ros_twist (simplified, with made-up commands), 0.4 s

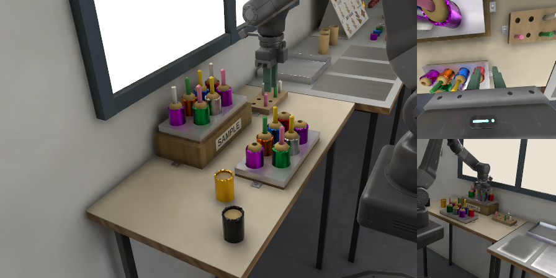R 500 -137 146, 0 1 -100, 0 -100 -1, 27. Base. Camera 60 863 607, 48 -72 -50, -85 -52 -7

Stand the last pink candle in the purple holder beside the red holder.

twist: {linear: {x: 0.113, y: -0.186, z: -0.088}, angular: {x: 0.00, y: 0.00, z: 0.00}}
gripper: {position: 0.027}
cmd_vel: {linear: {x: 0.000, y: 0.000}, angular: {z: 0.000}}
